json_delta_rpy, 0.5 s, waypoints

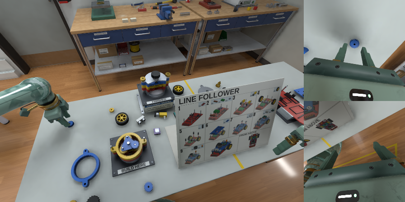R 298 -496 115, -11 0 -99, 1 -100 0, 110. L 465 403 44, 1 0 -100, 93 37 1, 43. Base. Head 0 50. Camera 144 0 567, 64 0 -77, 0 -100 0

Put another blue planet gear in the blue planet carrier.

{"right": {"position": {"x": 0.1, "y": 0.0, "z": -0.1}}, "left": {"position": {"x": -1.0, "y": 1.2, "z": -27.4}}, "base": {"forward": 0.1, "left": 0.1, "turn_left": 0.0}, "head": {"pan": -0.2, "tilt": 0.1}}
